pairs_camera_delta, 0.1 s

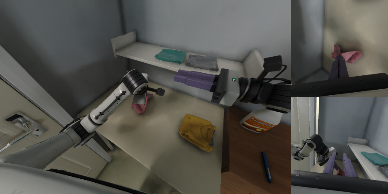R 126 -79 360, -83 -32 46, 55 -60 58, 27. L -3 -18 561, 11 12 99, -13 99 -10, 2. Base. Head 12 46. Camera 1375, 0 -70 -72

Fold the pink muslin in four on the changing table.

R: position x=+0 y=+0 z=+0 | L: position x=-5 y=-31 z=-21 rotation rx=+5.4 ry=+1.1 rz=-0.3 grip=-2 | base forward=+0 left=+0 turn_left=+0.0
